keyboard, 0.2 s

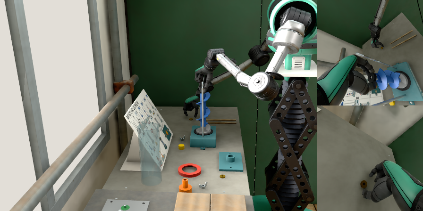R 159 763 2068, 0 100 0, -87 0 48, 26, tips 15 18 124, 15 75 125, 6 43 74, -10 40 66, -21 39 59. L 201 513 1752, -23 97 -5, 17 -1 -99, 22, tips 15 -27 124, 24 -63 125, 6 -64 125, -10 -43 56, -22 -42 51. Base. Camera 795, -2 32 95, 100 5 0

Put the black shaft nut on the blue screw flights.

L> s2 e25 x15
